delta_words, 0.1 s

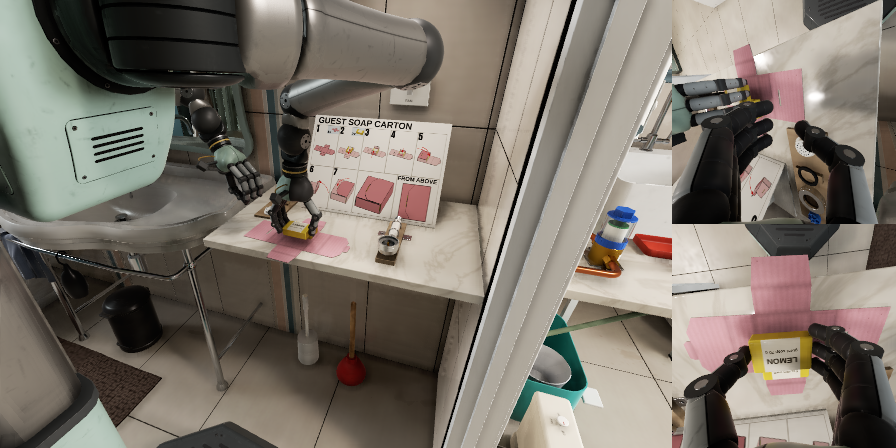R -104 420 743, -4 100 2, -93 -5 36, 65, tips 0 -45 145, 23 36 147, 0 38 147, -23 38 146. L -247 375 836, 46 81 -35, -65 58 48, 24, tips 0 22 145, 23 -21 147, 0 -20 147, -23 -20 147. Base. Camera 1326, 0 49 87, 100 0 0

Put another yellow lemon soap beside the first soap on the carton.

R left 1 up 2 near 3 tipaway 0 close 14t500511499i500495499m500493500r500493500 L right 0 open 1t500500500i500500500m500500500r500500500 B500500500
